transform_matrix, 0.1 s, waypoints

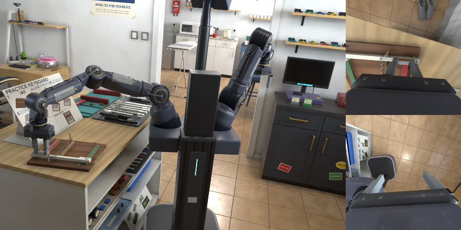R 285 -425 1109, 0 0 -100, 0 -100 0, 110. L -284 693 905, 0 0 -100, 15 99 0, 35. Base. Camera -1444 239 1544, 93 -8 -35, -6 -100 8
right matrix: 1.000 0.000 0.000 0.285 0.000 -1.000 0.000 -0.425 0.000 0.000 -1.000 1.109; gripper: 0.110
left matrix: -0.989 0.149 0.000 -0.284 0.149 0.989 -0.005 0.693 -0.001 -0.005 -1.000 0.905; gripper: 0.035
base: 0.000 0.000 0.000

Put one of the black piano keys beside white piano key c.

right matrix: 1.000 0.000 -0.001 0.285 0.000 -1.000 0.001 -0.425 -0.001 -0.001 -1.000 1.109
left matrix: -0.987 0.159 0.004 -0.283 0.159 0.987 -0.001 0.693 -0.004 -0.001 -1.000 0.909
